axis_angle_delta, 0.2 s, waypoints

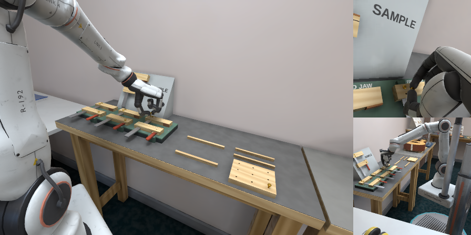R 533 265 54, 8 -3 -100, 95 -31 9, 0, tips 24 54 153, 26 80 156, 10 64 89, -14 60 80, -31 59 72. Base. Camera 95 -330 392, 65 63 -42, 72 -69 6

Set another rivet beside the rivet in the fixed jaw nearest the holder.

position: 0.0 0.0 -0.2; thumb: 0.1 0.7 -0.3; index: 0.1 -0.7 -0.3; middle: 0.0 0.0 0.0; ring: 0.0 0.0 0.0; little: 0.1 0.0 0.0
base: 0.0 0.0 0.0
